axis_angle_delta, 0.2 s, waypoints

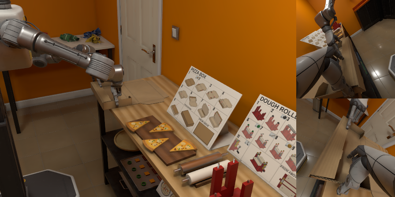R 555 -101 23, -3 -17 -99, 26 95 -17, 71, tips 9 -7 133, 16 115 133, 6 47 80, -11 43 71. L 505 138 55, 2 -13 -99, -16 98 -13, 73, tips 9 9 133, 16 -114 133, 7 -47 80, -11 -43 71. Base. Camera 82 -1601 810, 38 81 -44, 91 -42 0

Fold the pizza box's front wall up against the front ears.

right position: -0.4 -0.7 -1.7; rotation: -0.93 0.38 -0.01 4.8; gripper: 5.7; thumb: 0.0 0.1 0.0; index: 0.3 -0.6 0.2; middle: 0.1 0.0 0.0; ring: 0.0 0.0 0.0
left position: 0.1 -0.2 -0.4; rotation: 0.95 0.30 -0.04 0.7; gripper: 5.8; thumb: 0.1 -0.3 0.1; index: 0.0 -0.2 -0.1; middle: 0.0 0.0 0.0; ring: 0.0 0.0 0.0
base: 0.0 0.0 0.0
